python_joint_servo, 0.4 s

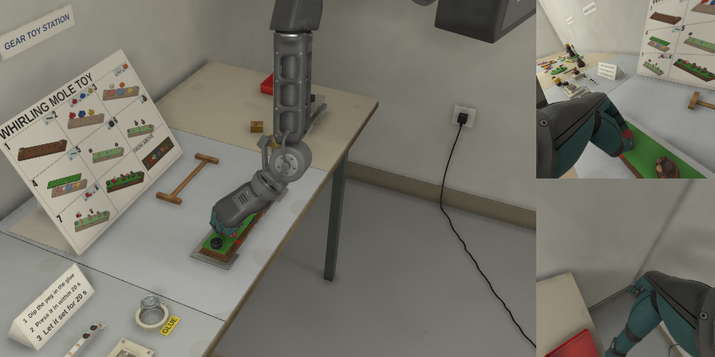R joints 81 17 -91 91 -125 87 -57, 560 25 199, -1 32 -95, 74 -64 -22, 72, tips 15 -12 123, 16 105 124, 6 44 75, -10 40 66. L joints -44 114 -60 96 130 41 64, 160 749 43, 33 -12 -94, -25 -97 3, 5, tips 16 -33 124, 15 -62 125, 6 -46 63, -11 -43 56. Torso joints 388. Base. Camera -514 1403 862, 52 -61 -59, -75 -66 1
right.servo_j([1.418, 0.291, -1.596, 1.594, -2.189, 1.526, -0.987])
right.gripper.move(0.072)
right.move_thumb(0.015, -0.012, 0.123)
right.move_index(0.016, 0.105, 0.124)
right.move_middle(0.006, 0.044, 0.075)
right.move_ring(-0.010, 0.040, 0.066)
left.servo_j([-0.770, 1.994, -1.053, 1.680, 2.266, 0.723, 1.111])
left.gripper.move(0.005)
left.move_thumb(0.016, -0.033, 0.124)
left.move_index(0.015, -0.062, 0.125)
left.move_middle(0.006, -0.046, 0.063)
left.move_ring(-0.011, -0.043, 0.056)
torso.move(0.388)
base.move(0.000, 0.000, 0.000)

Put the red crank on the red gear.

right.servo_j([1.417, 0.292, -1.596, 1.597, -2.189, 1.527, -0.985])
right.move_index(0.016, 0.106, 0.124)
left.servo_j([-0.774, 1.974, -1.040, 1.672, 2.275, 0.720, 1.090])
left.gripper.move(0.000)
left.move_thumb(0.020, -0.071, 0.104)
left.move_index(0.023, -0.026, 0.105)
left.move_middle(0.006, -0.045, 0.064)
left.move_ring(-0.011, -0.043, 0.057)
